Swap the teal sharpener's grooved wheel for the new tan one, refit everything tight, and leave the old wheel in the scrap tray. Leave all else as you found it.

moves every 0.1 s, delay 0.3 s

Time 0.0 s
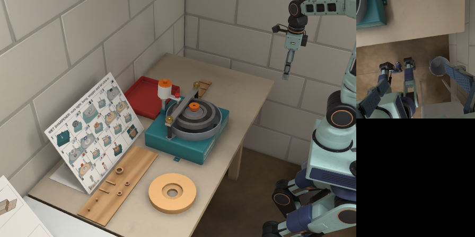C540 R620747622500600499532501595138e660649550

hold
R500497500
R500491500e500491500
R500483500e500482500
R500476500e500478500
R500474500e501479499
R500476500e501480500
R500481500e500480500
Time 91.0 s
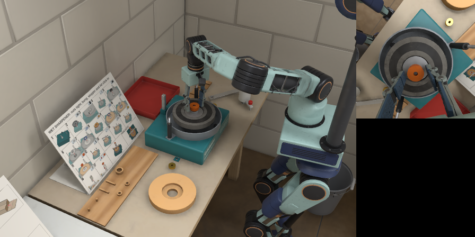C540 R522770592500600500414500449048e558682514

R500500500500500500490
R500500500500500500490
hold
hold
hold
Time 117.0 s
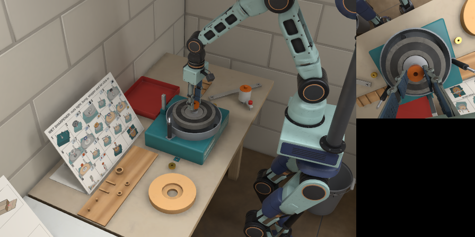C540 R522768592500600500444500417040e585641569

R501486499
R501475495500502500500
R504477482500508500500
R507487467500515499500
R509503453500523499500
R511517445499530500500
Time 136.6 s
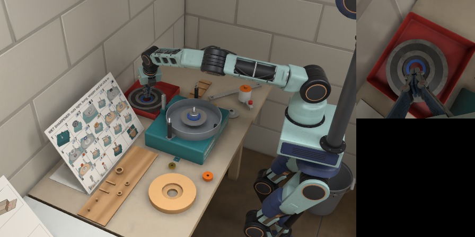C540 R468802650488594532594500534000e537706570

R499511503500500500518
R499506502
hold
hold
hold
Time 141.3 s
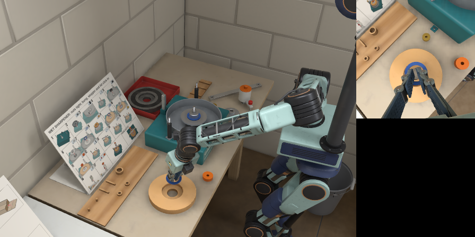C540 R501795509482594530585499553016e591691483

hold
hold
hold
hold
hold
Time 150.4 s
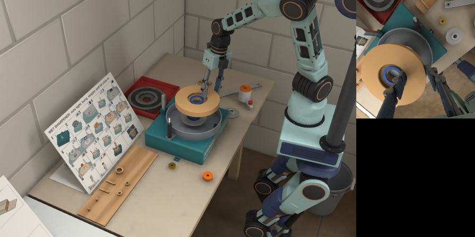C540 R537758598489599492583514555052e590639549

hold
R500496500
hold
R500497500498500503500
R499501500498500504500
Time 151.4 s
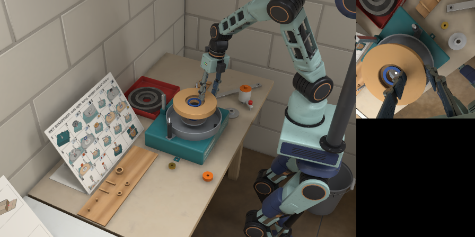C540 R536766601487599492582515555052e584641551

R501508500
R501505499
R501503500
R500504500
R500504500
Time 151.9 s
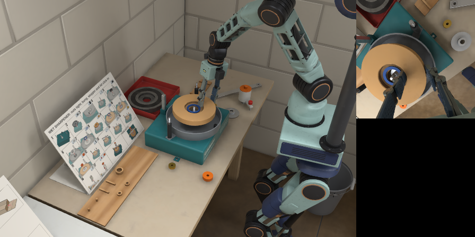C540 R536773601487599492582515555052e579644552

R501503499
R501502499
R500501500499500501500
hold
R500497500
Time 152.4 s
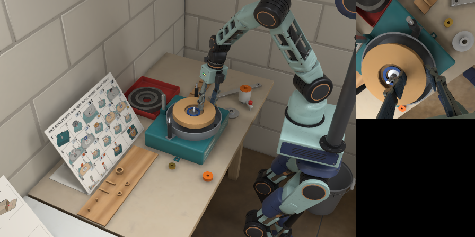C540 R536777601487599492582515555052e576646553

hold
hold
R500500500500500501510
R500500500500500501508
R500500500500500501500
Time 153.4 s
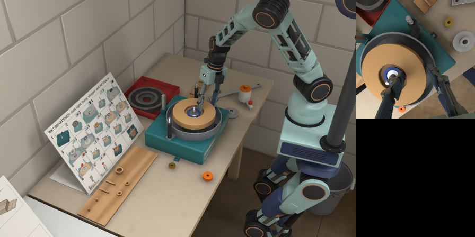C540 R536776601487599492582515555060e577645553

R518485517501493498484
R529502529502487497500
R538517537503482496500
R540526539504480496500e482510527
R540533539504479496500e478514531
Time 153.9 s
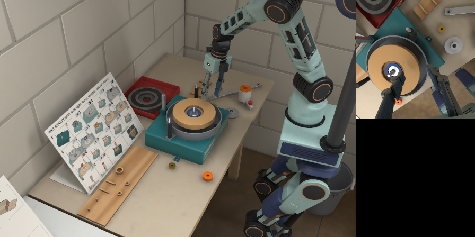C540 R543767608490599493576513564052e583641555

R536538536504479496500e478516535
R530542531505480497500e480518537
R522544522505483498500e482519535
R514540513504488499500e486519530
R506530506e490515521
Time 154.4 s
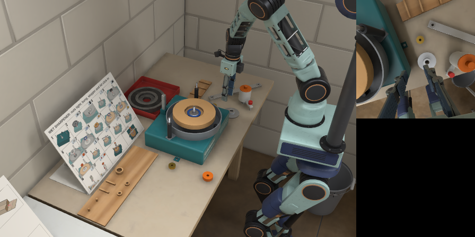C540 R563786628498600497547504588044e572649574

R502517502e494509511
R500506500501500500500e498503504
Re500500501
hold
R500500500500500500500
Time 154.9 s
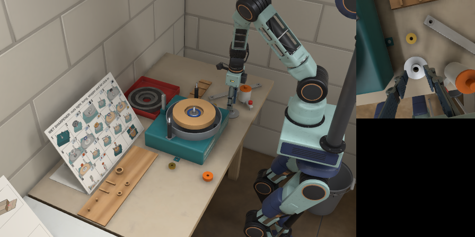C540 R567800632499600500537500593044e567656584

R500505500
R500514500
R501519500
R501518500
R500512500
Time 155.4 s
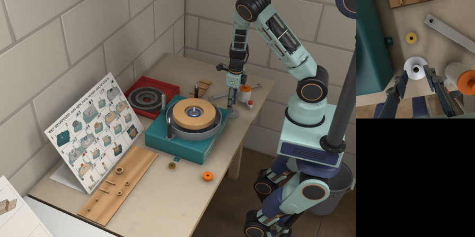C540 R566802632499600500537500593044e566657586

hold
hold
hold
R500500500500500500460
R500500500500500500460
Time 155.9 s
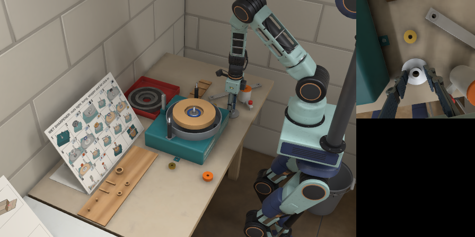C540 R567808632499600500537500593044e565660590

R500500500500500500460
R500500500500500500468
hold
hold
hold
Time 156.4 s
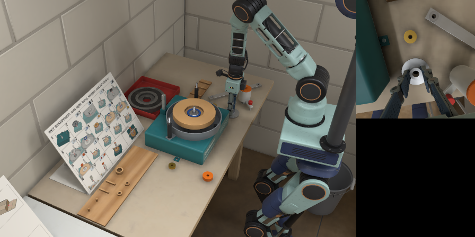C540 R567808632499600500537500593030e565660590

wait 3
R499484499500499500500
R498467498500496500500
R494454494500490500500
R488448490500485499500e521472459
R481448484500482499500e523474457
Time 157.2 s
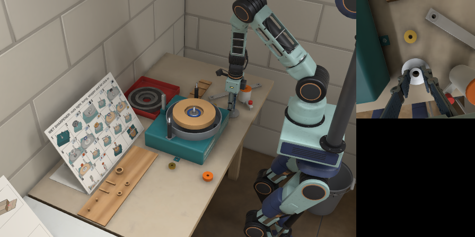C540 R566803632499600500536500593030e568656585

R474451477500481499500e526477461
R469459473500481499500e524482468
R465465469500480500500e521487473
R460470465500480500500e516491478
R458476463500480500500e510495483
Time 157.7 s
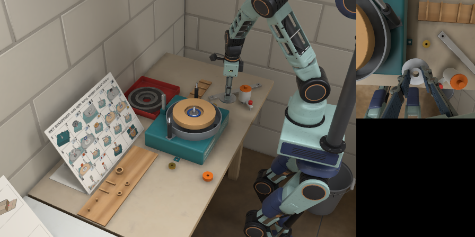C540 R557777623499600501507500600029e581642565

R457481463499480500500e504499486
R457484463499481500500
R460489465500485500500
R466493470500489500500
R476501479499494501500
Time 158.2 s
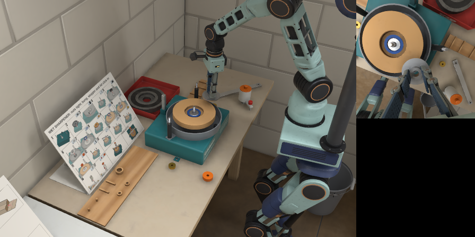C540 R535763604500600500470500595029e586640555

R486507488
R494506496
hold
hold
hold
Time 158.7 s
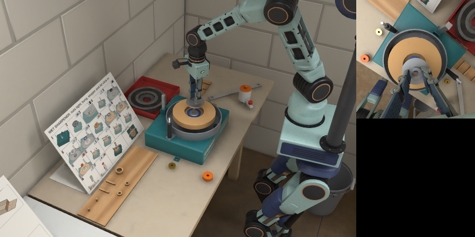C540 R522762592500600500457500590029e582643551

R500504500
R500509500
R500510500
R500509500
R500509500
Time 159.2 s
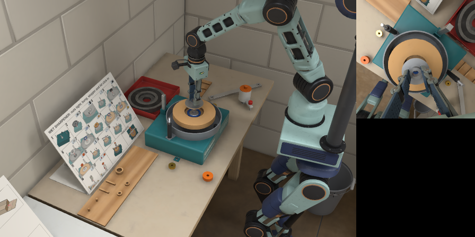C540 R522764592499600500457500590029e581643552

R500511500
R500512500
R501512500
R500512500
R500510500e493505497
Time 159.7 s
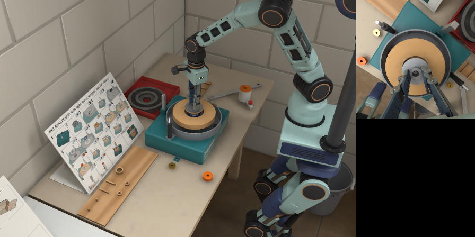C540 R521769592499600500457500590029e577645552

R500506500
hold
hold
hold
R500500500500500500516
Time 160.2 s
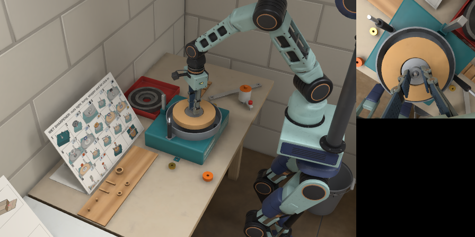C540 R522774592500600500457500590029e574647551

hold
hold
hold
hold
hold
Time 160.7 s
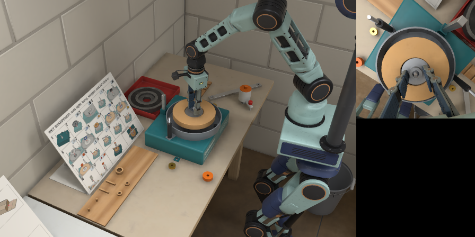C540 R522774592500600500457500590045e574647551

R500493499500499500500
R500479499
R502470491500494500510
R505470478501487500500
R508483463501480500500
R510501450500473499500
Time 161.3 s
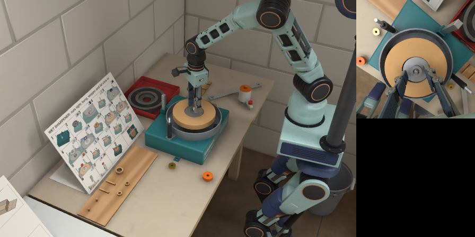C540 R522766590499600500453500588046e580643551

R511516443500468499500
R512524443500467499500
R512529445500467500500e499503485
R511532446500467500500e493506483
R511534447500467500500e489509483
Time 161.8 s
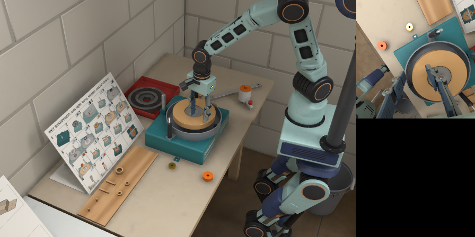C540 R527768565500600501416499555055e590639547

R511536449499467500500e485512483
R510537455499471500500
R508537465499478500500
R505534476499486500500
R502526488499494500500
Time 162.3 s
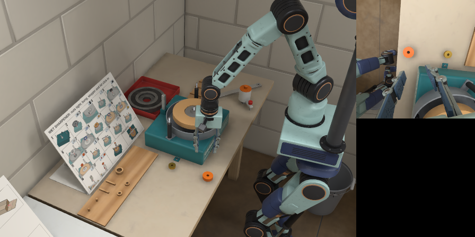C540 R533787537499600501400500497055e584645537

R501516496
R500507499
hold
hold
R500510500
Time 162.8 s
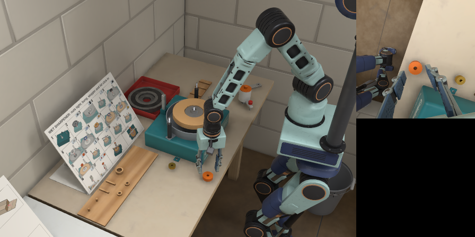C540 R535799531500600500401500484055e576651533

R500521500
R500524499
R500519499
R500511500
hold
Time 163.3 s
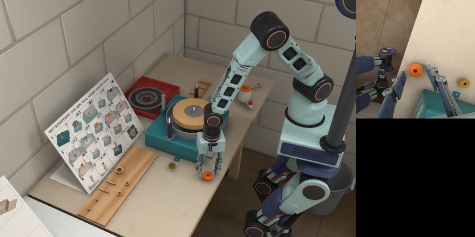C540 R535806530500600500401500484055e570655532

hold
R500499500500499500460
R500500500500499500460
R500500500500500500460
R500500500500500500460
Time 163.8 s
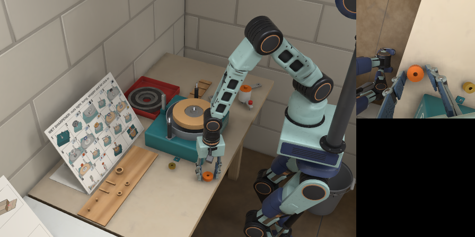C540 R535808530500600500401500484055e568657532

R500500500500500500490
R500500500500500500490
R500500500500500500490
hold
hold
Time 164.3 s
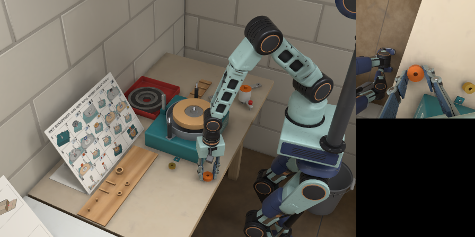C540 R535808530500600500401500483040e568657532

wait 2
R500484501500499500500
R499467504500497500500
R499455513500491500500e531472512
R497451523501485500500
R496450532501481499500
R495455540501480499500
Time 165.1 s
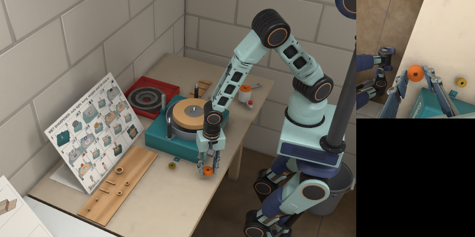C540 R534797533499600500403499477040e577649536

R493460545500480499500
R493464548501480499500
R492466551501479500500
R493469552501480500500
R492472552501481500500
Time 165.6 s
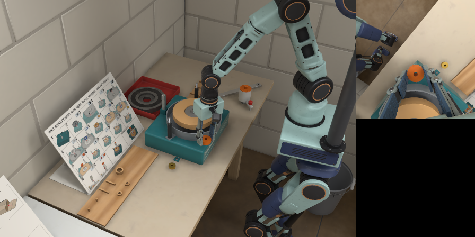C540 R531773554500600499417499444040e591638552

R492475552501481500500e504499512
R494483547501486500500
R495491539501490500500
R496502526
R497509515501498500500
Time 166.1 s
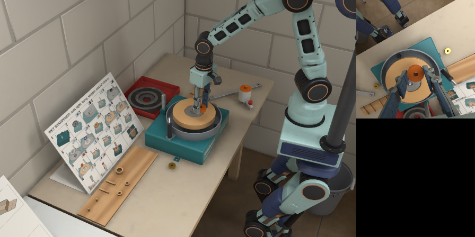C540 R527758581499600499441499419040e595636561

R499509506
hold
hold
hold
R493504504500503499500
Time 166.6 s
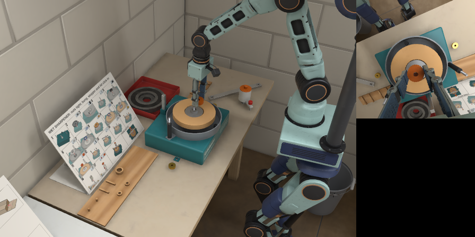C540 R526761589499600500446500416040e592638563

R488509509500506499500
R489512508500505500500
R494512505500503501500
R498510501
R499509500
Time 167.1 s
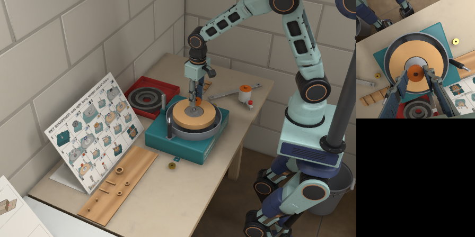C540 R522764592500600500441500419040e586640564

R500509500
R500508500e497502506
hold
hold
hold
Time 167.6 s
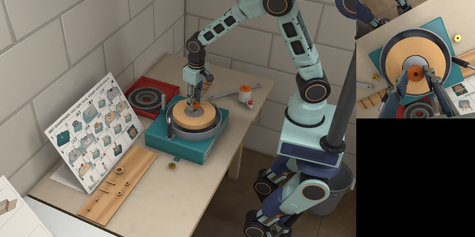C540 R522769592500600500440500420041e583642565

R500501500500524500500
R500501500500548500500
R500501500500558500500
R500501500499559500500
R500501500499559501500e494503485
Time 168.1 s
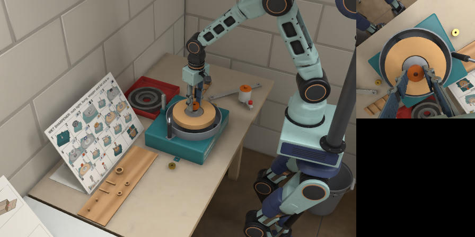C540 R522769592500600500416500445040e582642564

R500501500500559501500
R500501500500559500500
R500501500500558501500
R500501500500559501500e494505483
R500501500500557500500
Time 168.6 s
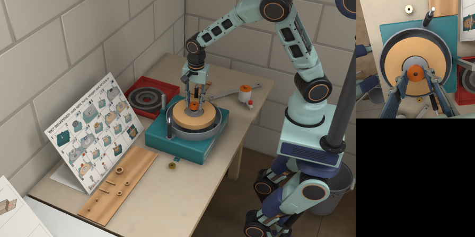C540 R522769592500600500413500549040e580643557

R500501500500557500500
R500501500500557500500
R500501500500558500500e492509480
R501501500500559500500
R501501500500558500500e491511478
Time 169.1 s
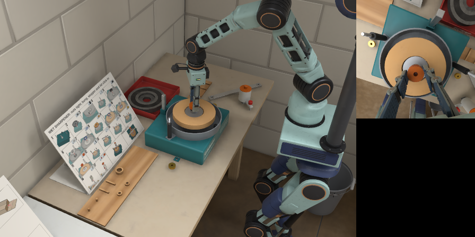C540 R522769592500600500504500600040e577646548

R501501500500558501500
R501500500500557501500e491514479
R501500500499557501500
R501500500499559501500
R501500500499559501500e489518479
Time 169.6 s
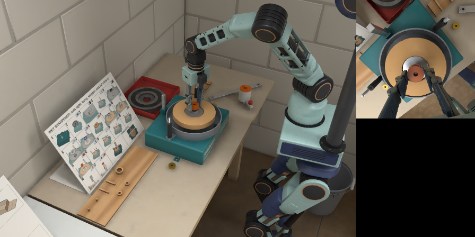C540 R522769592500600501590500543040e572652537

R501500499500558501500
R501500499500558501500
R501500499500558501500e491521481
R501500499500559500500
R501500499501558500500
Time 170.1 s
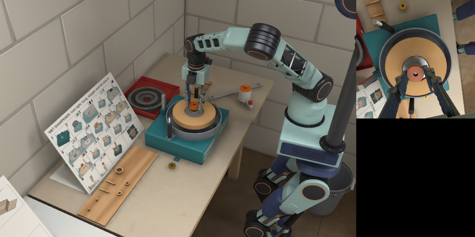C540 R522769592500600499579500439040e566662526

R501500499501557500500e492522484
R501500499500558500500
R501500499500555500500e492522487
R501500499500533500500
R501500499500512500500
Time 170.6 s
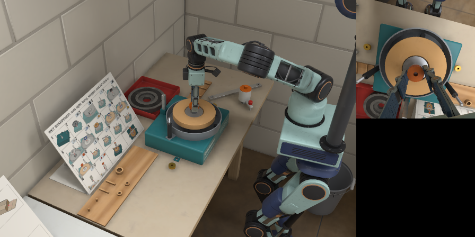C540 R522769592499600500481500402040e561673518

hold
hold
R501500499500500499514
hold
R501500499500499500500
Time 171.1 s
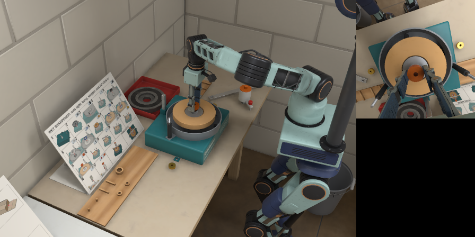C540 R522769592499600500453500412040e560677516

hold
R500500501500496500500
R500500501500475500500
R500500500500453500500e506484509
R500500500500443499500
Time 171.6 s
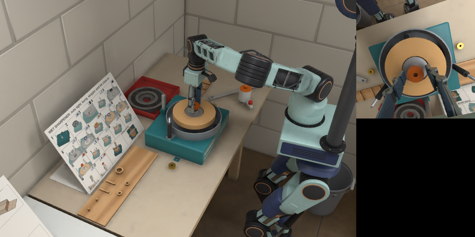C540 R522769592500600500455500411055e560677516

R500500500501443499500
R499500500500441500500e509478515
R500499500500441500500
R500499500500442500500
R500500500500442500500e510480518
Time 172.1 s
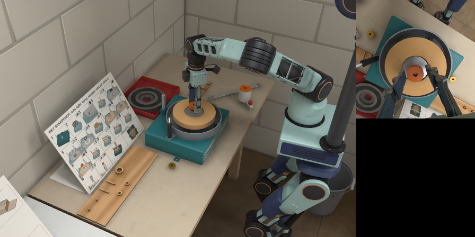C540 R522769592500600500551500414055e564666523

R500500501500442500500
R500500500501442500500
R500499500501441500500e510483519
R500499500500442500500
R500500500500443499500
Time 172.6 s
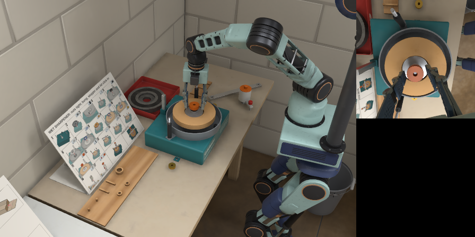C540 R522769592500600500600500507055e570655533

R500500500500443500500e509489519
R500500499500441500500
R500500500501440500500
R499499501501442500500
R500500500500442499500e506493517
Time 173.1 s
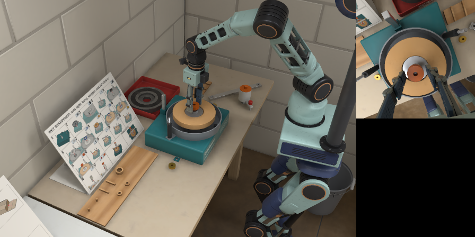C540 R522770592500600500539500592055e575648544

R500500500500442500500
R500500500500441500500
R500500500500442500500e505496514
R500500500501446500460
R500500500501467500460
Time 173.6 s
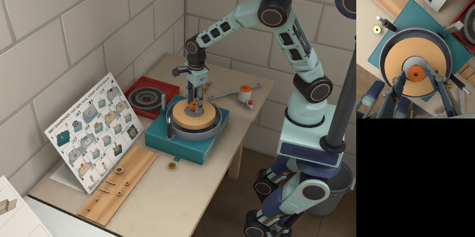C540 R522769592500600500435500576055e579644555

R500499500500489500460
R500500500500499500460
R500500500500500500490
R500500500500500500490
R500500500500505500490
